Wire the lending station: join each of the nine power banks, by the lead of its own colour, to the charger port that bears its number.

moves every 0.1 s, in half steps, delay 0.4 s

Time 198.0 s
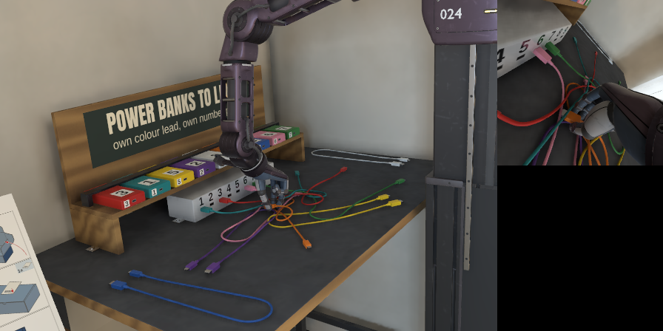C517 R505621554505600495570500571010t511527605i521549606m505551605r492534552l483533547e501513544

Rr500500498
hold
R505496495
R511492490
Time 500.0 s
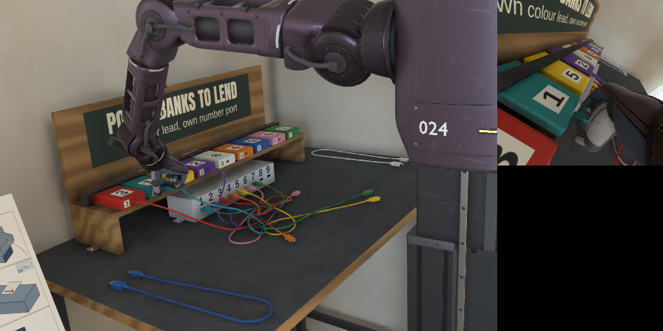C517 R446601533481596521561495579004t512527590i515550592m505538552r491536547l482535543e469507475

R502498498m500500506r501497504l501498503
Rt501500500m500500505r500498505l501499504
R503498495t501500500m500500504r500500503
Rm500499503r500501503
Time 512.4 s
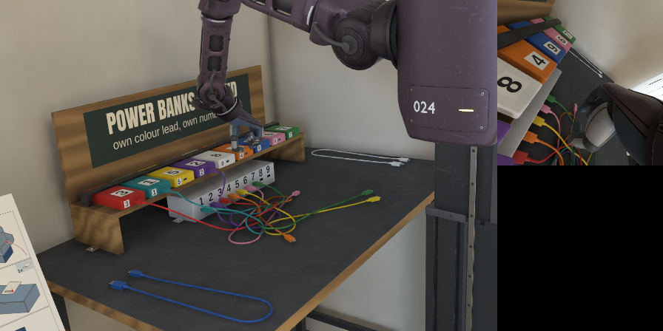C517 R502590576500600500579500562011t514523590i514556591m506537562r492534555l482533550e505489533

B480494480
hold
hold
R497498492 B500500500
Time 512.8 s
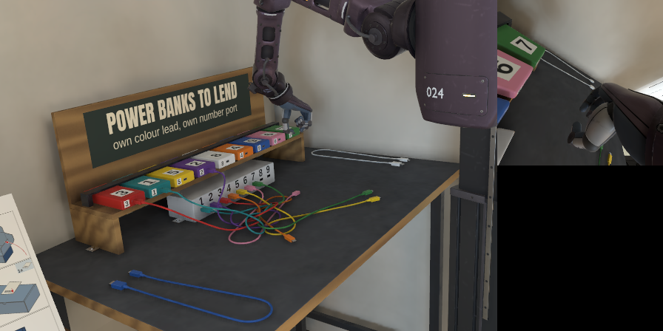C517 R533590606499600500587501550011t514523590i514556591m506537562r492534555l482533550e527489560

R497500490500506500500
R498502488500512500500
R490500475500520500500
R482498462500528500500
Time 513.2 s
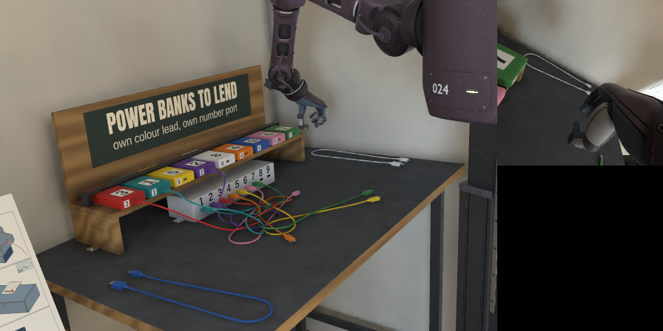C517 R537590609500600500588500548011t514523590i514556591m506537562r492534555l482533550e529489562

R477498453500534500500
R478498451500536500500
R479498453500536500500
R479500453500536500500
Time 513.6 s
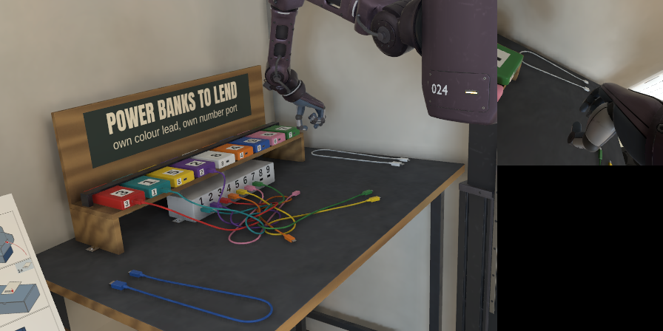C517 R536590606500600500593500537011t514523590i514556591m506537562r492534555l482533550e529489562

R479500453498536500500
R479500453498536500500
R479498453500536500500
R479498453500536498500
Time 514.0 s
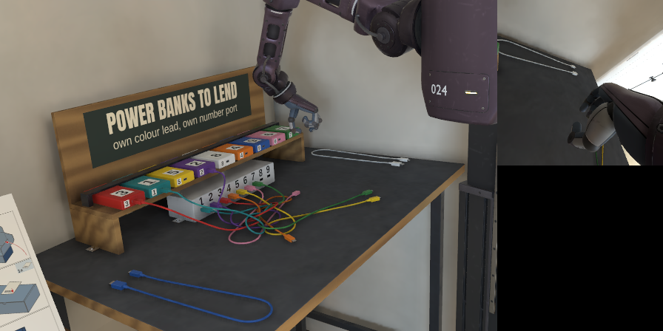C517 R531590597500600501599500512011t514523590i514556591m506537562r492534555l482533550e528490562

R479500453500536500500
R476500451500536500500
R477502453498536500500
R479508455498534500500
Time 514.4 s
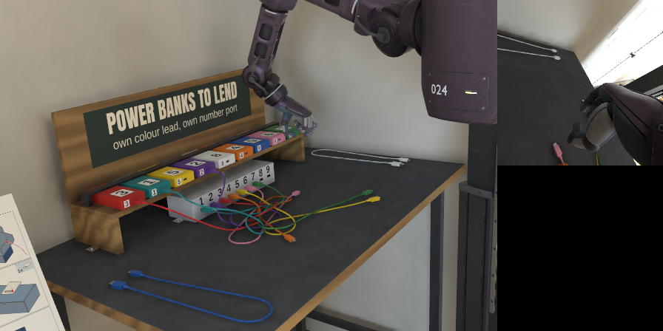C517 R526590587500600501599500485011t514523590i514556591m506537562r492534555l482533550e527490562

R482538460500530500500
R487570468500524500500
R493588483
R499584494500504502500
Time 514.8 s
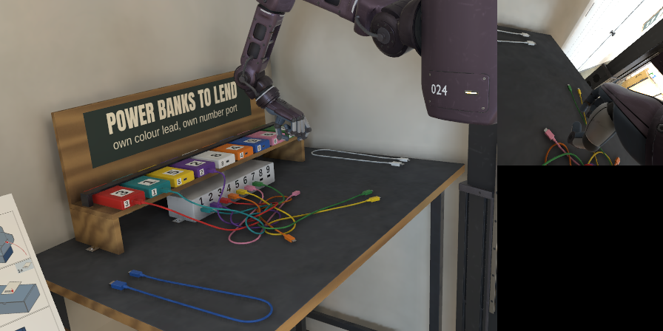C517 R521590577501600500592500460011t514523590i514556591m506537562r492534555l482533550e527492562

R502564498
R502540498
R502520498
hold
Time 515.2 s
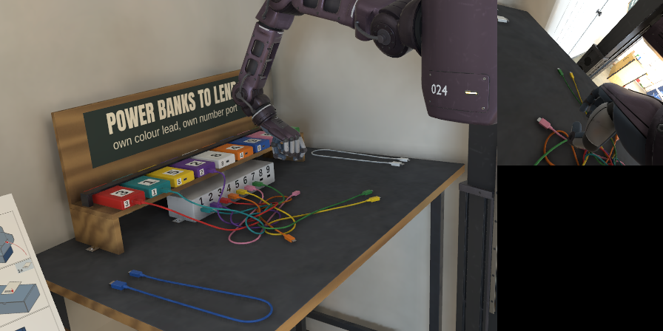C517 R519605572501600500585499448011t514523590i514556591m506537562r492534555l482533550e526506566

hold
hold
hold
hold
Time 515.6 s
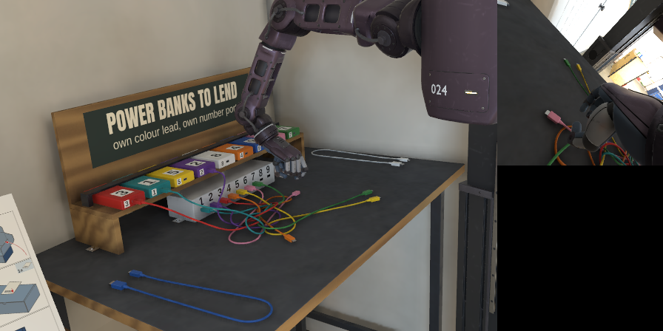C517 R519613572500600500585500447011t514523590i514556591m506537562r492534555l482533550e527512568

R499498496
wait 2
R500498498
hold
R502500500
R507512505500498500500
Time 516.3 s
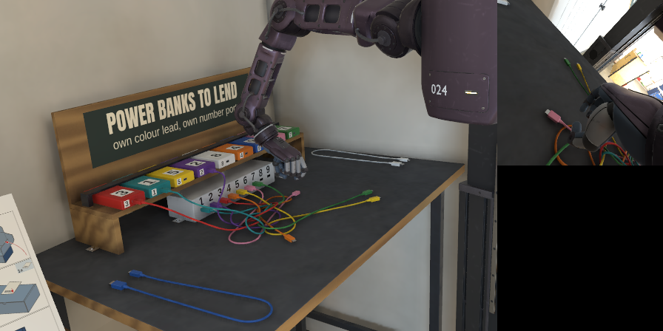C517 R518613572500600500585500447011t514523590i514556591m506537562r492534555l482533550e527512568

R510524511500496500500
R512536514500496500500
R512542514500496500500
R509540509
R505532503
R502522500
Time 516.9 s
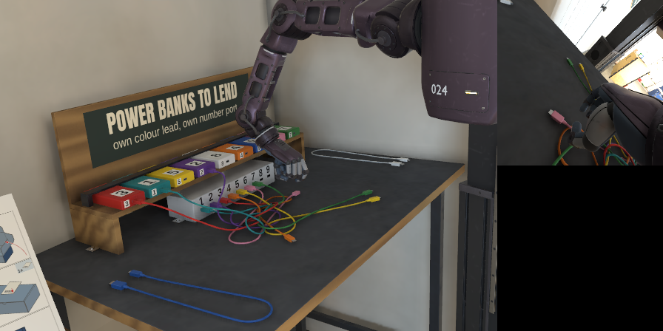C517 R520616574500600500586500449011t514523590i514556591m506537562r492534555l482533550e528517569

R500514498
hold
R500500498
hold
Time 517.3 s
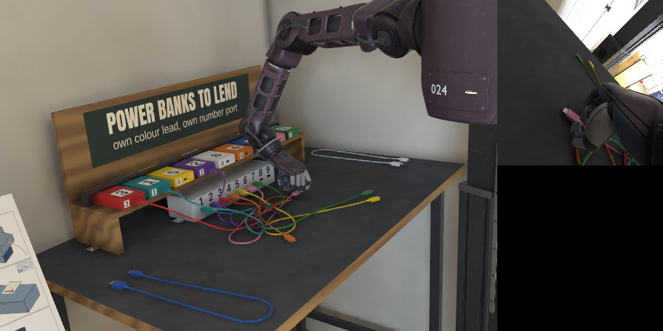C517 R521624576500600500587500450011t514523590i514556591m506537562r492534555l482533550e530525571

hold
Rt501505500i501495500
R499498496
hold
Rt500502500i500495500
Ri500495500
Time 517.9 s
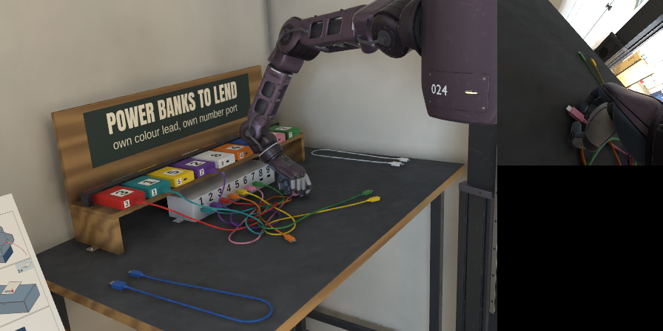C517 R521626576500600500587500450011t514523590i514556591m506537562r492534555l482533550e530526571

Rt500496500i500497500
Rt500501498i500498498r500500499
Rt501506496i501495496m500500497r500500497l500500498
Rt501510496i502493495l501500498
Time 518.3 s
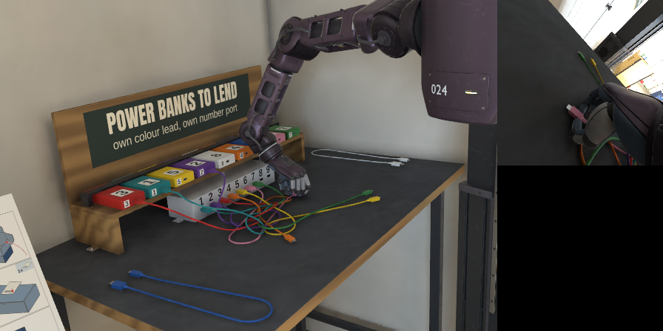C517 R521626575500600500587500450003t515527591i515550592m506537562r492534555l482533550e530526571

Rt501508497
Rt501508497i502491496m500500497r500500498l501501498
Rr500500498
Rm500500497r500500498l500500498
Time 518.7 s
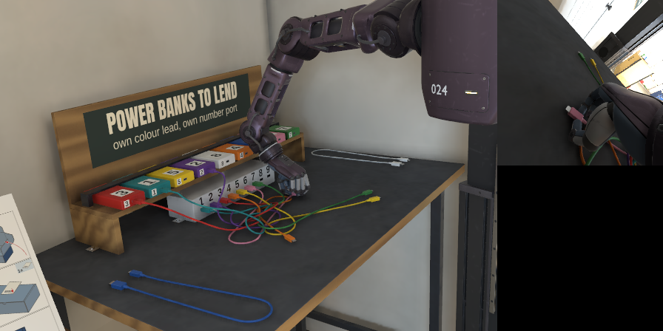C517 R521626575500600500587500450002t515527589i516548590m506537561r492534554l482533549e530526571

Rt501509497i500491495m500500497r500500498l500500498
hold
Rm500500498r500500498l500500498
hold
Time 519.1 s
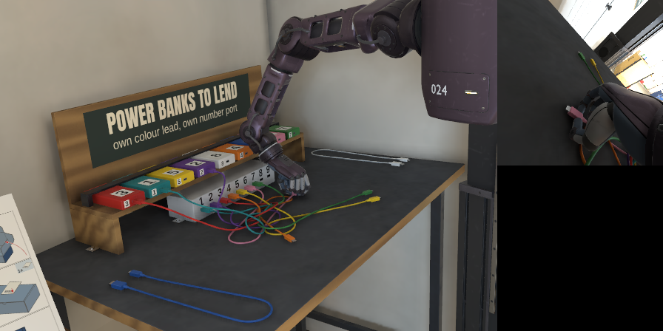C517 R521626575500600500587500450001t515528589i518547591m506537557r492534551l483534547e530526571

Ri496491495m500501498r500501498l500501498
hold
R504494499
R507486503t504509496i496491494r499501499l500501499
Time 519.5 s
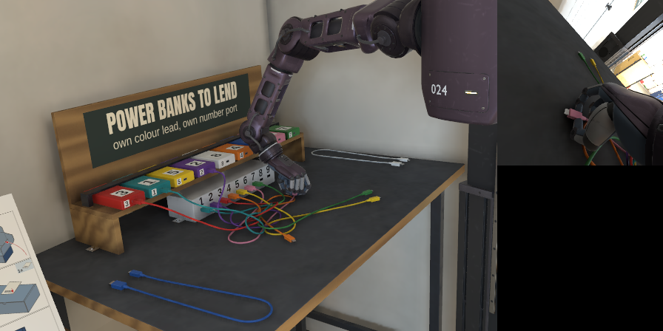C517 R521626575500600500587500450000t514529590i521546591m506537555r492534549l482533545e530526571

R516478514
R529474528
R536472537
R541472540t504509496i496490493r500501500
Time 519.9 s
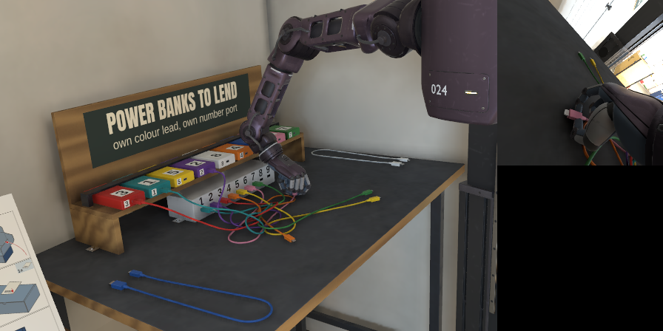C517 R521625576500600500587500450001t514529590i521546591m506538553r492535548l482534543e530524571

R543476542500498500500
R545482546
R548486549500496500500i498491494
R552490551500494500500
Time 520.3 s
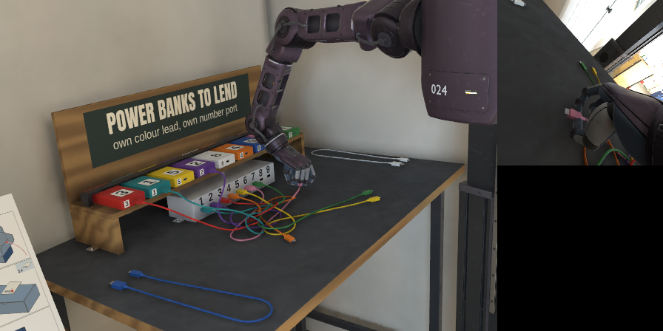C517 R527620582500600500587500450001t515528590i521546591m506538553r491536547l482535542e528517570

R555492552
R555494552502496498500
R555492552502494498500
R552492551500494500500
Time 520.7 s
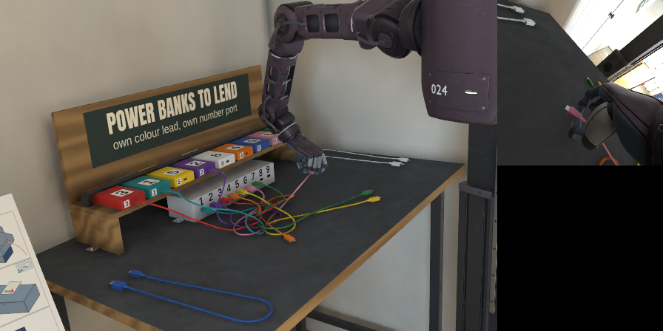C517 R537616592500600500588500452002t517528590i519547591m506538553r491536547l482535542e529516570

R550494549500494500500
R543494544502492500500
R536494539502490500500
R534494537500488500500
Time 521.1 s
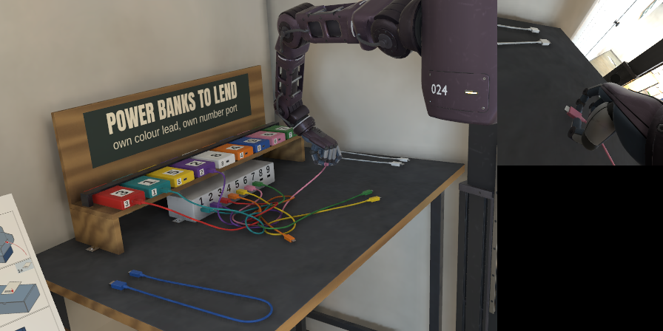C517 R548615604501600500589499455001t517528590i520546591m506538553r491536547l482535542e532520572

R534494539500486500500
R534496539502486500500
R530496536502486500500
R525496531502488500500
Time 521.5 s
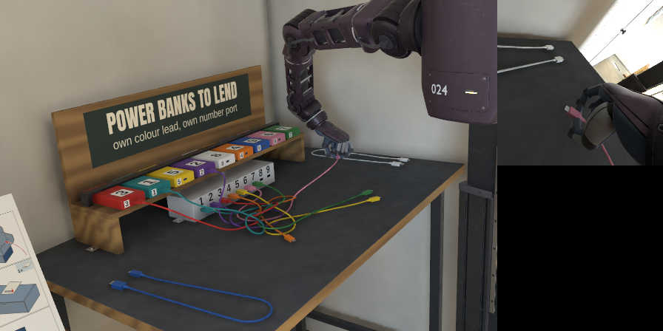C517 R557614614500600500592500461001t517528590i520546591m506538553r491536547l482535542e535524573

R517496520500492500500
hold
hold
R499498496502500500500
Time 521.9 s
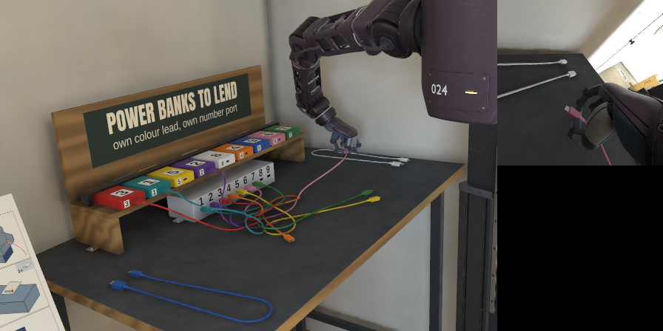C517 R564613622500600500595500470001t517528590i520546591m506538553r491536547l482535542e538529575

hold
hold
R497494494500494500500
R493490491500488500500
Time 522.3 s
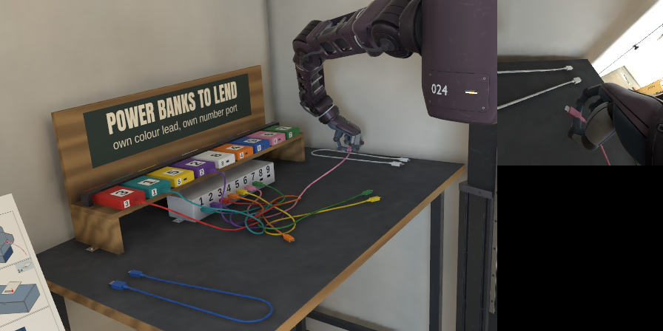C517 R566613625500600500596500473001t517528590i520546591m506538553r491536547l482535542e539529575

R485484484500478500500
R481480479500470500500
R476478475500464500500
R476476473500464500500
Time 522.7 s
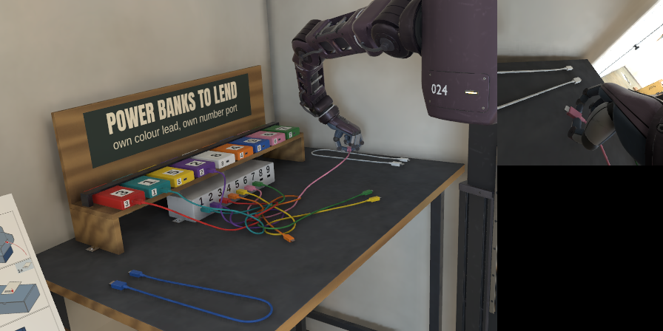C517 R565613624500600500597500475001t517528590i520546591m506538553r491536547l482535542e537527575

R476476475500464500500
R476476475500462500500
R474476478500462500500
R472480478500462500500
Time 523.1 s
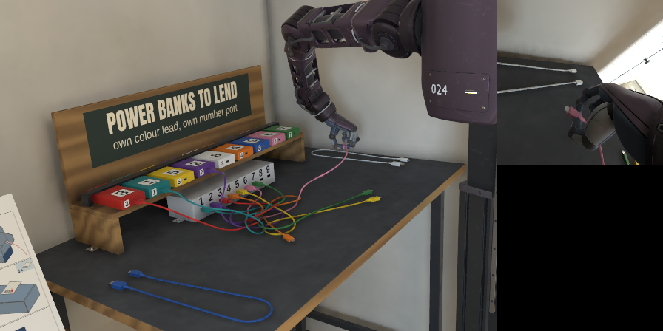C517 R561609620500600500600500498001t517528590i520546591m506538553r491536547l482535542e530516571

R467484481500462500500
R463486481500462500500
R461488484500464500500
R459490484500464500500
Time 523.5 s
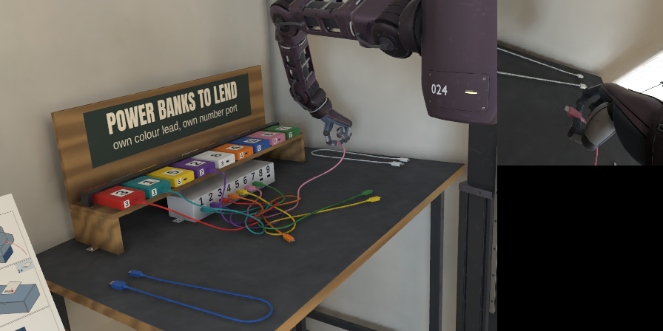C517 R556604616500600500597500525001t517528590i520546591m506538553r491536547l482535542e525507566

R459492484500462500500
R459492484500462500500
R461492486500466500500
R466492487500468500500
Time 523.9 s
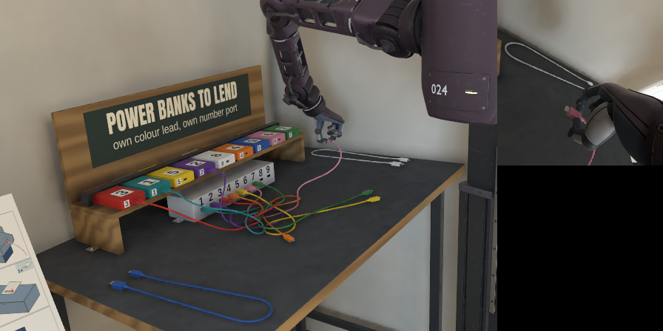C517 R548602613500600500586500551001t517528590i520546591m506538553r491536547l482535542e519503560

R476494490500476500500
R485496492500484500500
R491496495
hold
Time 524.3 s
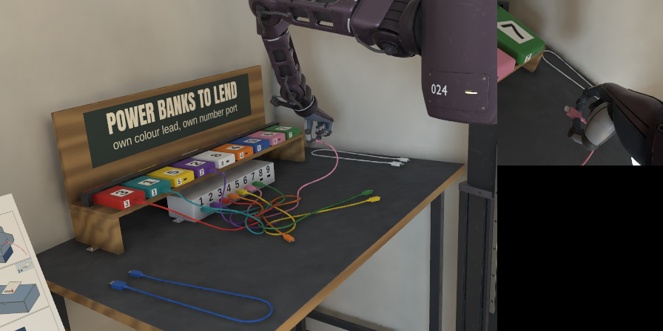C517 R539600610500600500570500572001t517528590i520546591m506538553r491536547l482535542e513502553

R502500498500500502500
R502500498
hold
R498498500
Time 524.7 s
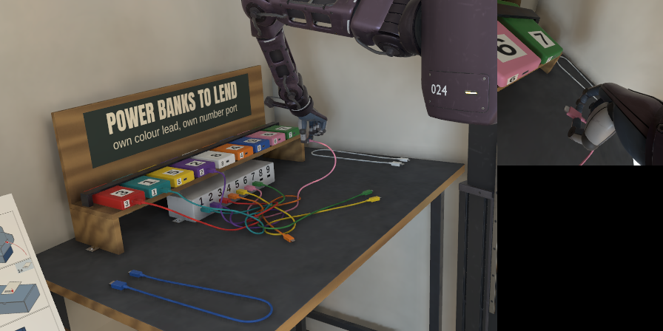C517 R536599609501600500562500579001t517528590i520546591m506538553r491536547l482535542e512502551

R491500507504504501500
R482502517509506503500
R470506527513510504500
R461508536515514504500
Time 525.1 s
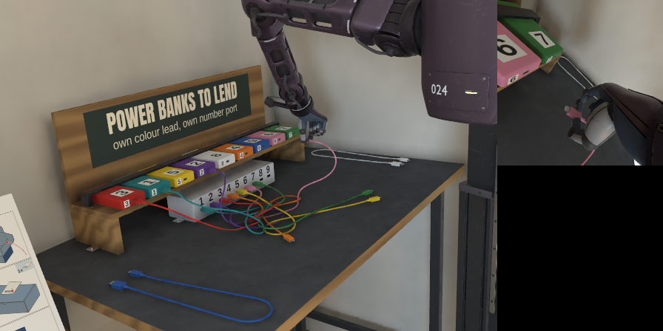C517 R536600609500600500562500579001t517528590i520546591m506538553r491536547l482535542e512502551

R461508534510512502500
R464504530506506501500
R475502520e516508522
R482500513e515502518
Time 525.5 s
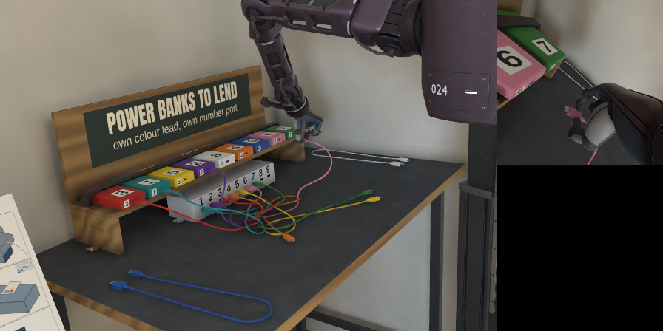C517 R531601614498600507566496575001t517528590i520546591m506538553r491536547l482535542e511506551

Re510502513
hold
R502498498
hold
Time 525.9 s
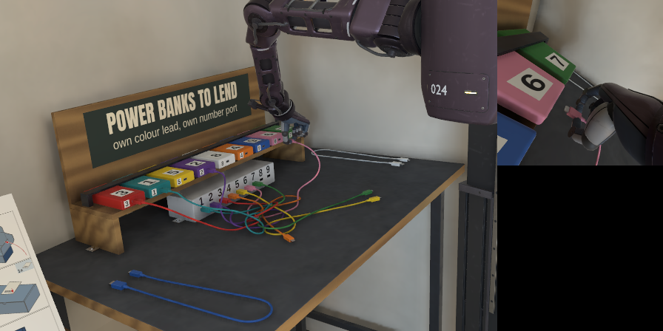C517 R524602620498599510570494572001t517528590i520546591m506538553r491536547l482535542e513508555

R500498498
R498498500
R494500503
R492500503
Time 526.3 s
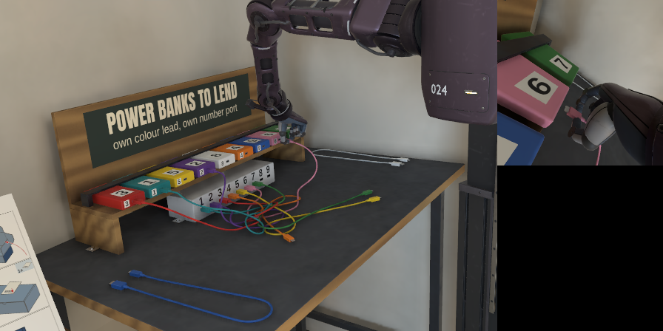C517 R523602621498599511569494572001t517528590i520546591m506538553r491536547l482535542e514508555

R492500503e512500512
R494498503e515498516
R494498503
R496498503
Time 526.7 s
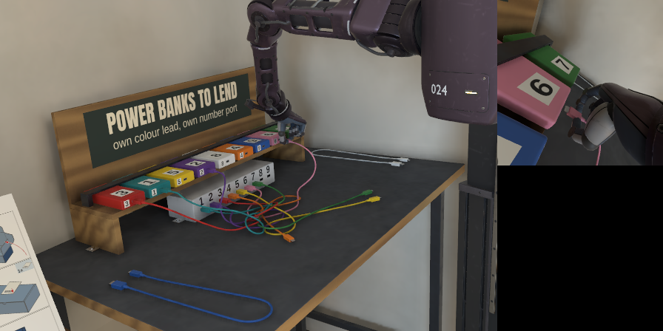C517 R522602622498599511569494572001t517528590i520546591m506538553r491536547l482535542e514509556

hold
hold
hold
R496498499510500513500t505515492i499486489l500500501
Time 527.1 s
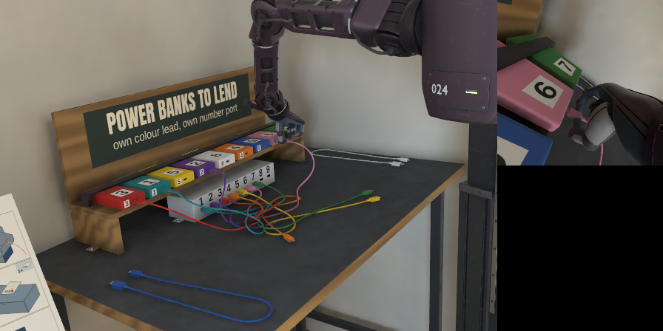C517 R522602623498599511569494572001t516528590i520546591m506538553r491536547l482535542e516508558

R494498499518500524500t505517490i499484487e480502477
R491496497517500522500t505519490i500483488
R491496497510500515500i503485491
R494498503505500507500i503485491
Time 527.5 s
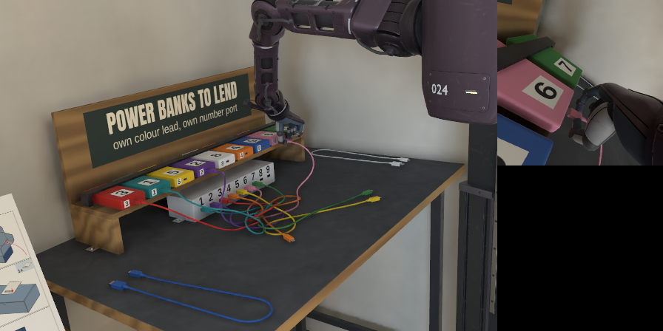C517 R521602623495599513570494571001t515528590i519546591m506538553r491536547l482535543e515508557

R497498507503500504500e507498509
R496496503
R494496499
hold
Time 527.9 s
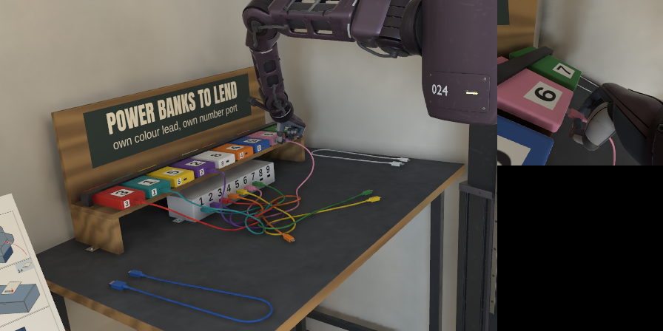C517 R520602623484596522570496571001t515529590i516547591m506538553r491536547l481535543e511510552

R494498501
Re510494511
hold
hold
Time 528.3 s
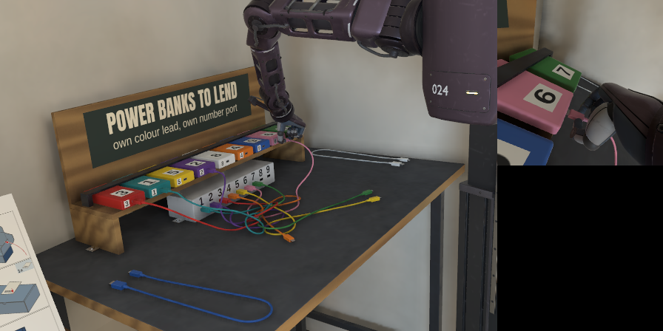C517 R520601623483596522570496571001t514529590i515547592m506538553r491536547l481535543e511509553

hold
R492498501493500505500t508521487i505482487l501500500
R490498503486500512500t508523484i505480484
R488498504484500515500t508524484i506479484
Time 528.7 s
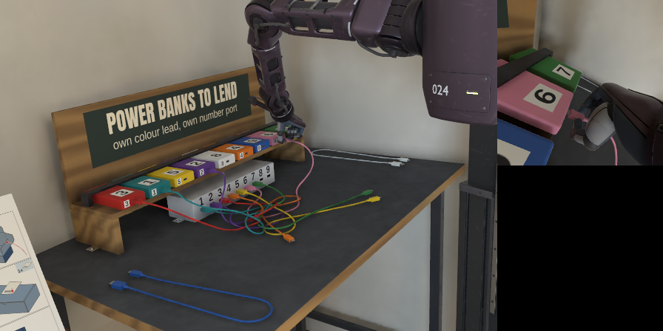C517 R520601623483596522570496571001t514529590i515547592m506538553r491536547l481535543e512509554

R488498504486500512500
R489498506497500505500
R489498506507498495500
R486498504518498487500
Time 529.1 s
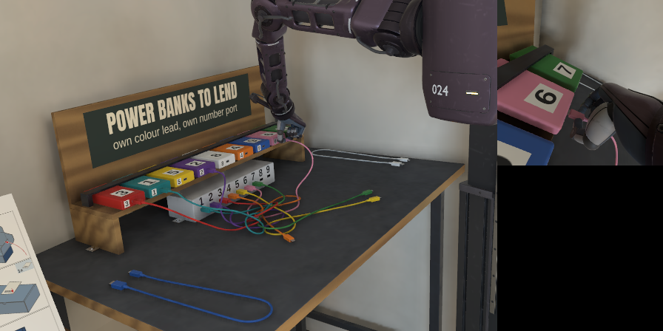C517 R520601623477596514570506571001t514529590i515547591m506538553r491536547l482535543e518505559

R484498500524500482500e460528464
R486500500524500482500e474524476
R488498502517498489500e489516492
R488498504502498502500e512492512
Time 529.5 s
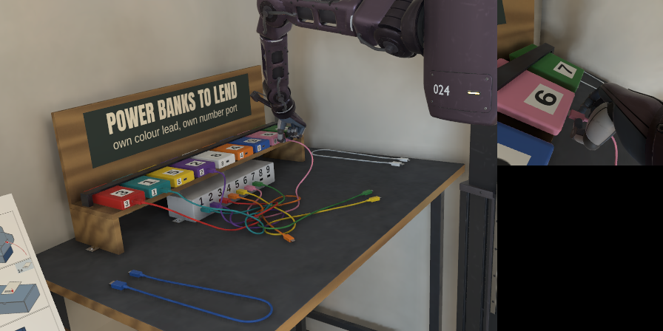C517 R520601624480596517570502571000t514529590i515547592m506538553r491536547l482535543e516506558

R490498503487500510500e531478532
R490500503487500510500e529482528
hold
hold
